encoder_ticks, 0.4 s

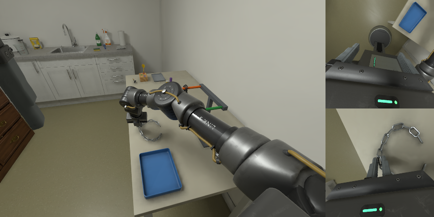R joints 90 5 -125 39 -57 5 -20, 757 -239 866, 34 -17 -93, -46 -89 0, 12. L joints 166 13 -106 106 -66 71 -171, 306 81 1348, 0 0 -100, 0 -100 0, 110. Torso joints 734. Base. Head -30 35. Camera 127 -44 1447, 71 -41 -58, -50 -87 0
3069,2104,626,2495,1395,2110,1817,12,3938,2198,845,3259,1292,2861,98,110,734,0,0,2048,1708,2449

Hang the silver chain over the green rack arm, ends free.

3105,2119,638,2534,1373,2109,1816,0,3938,2199,845,3260,1292,2861,100,110,734,0,0,2048,1708,2449
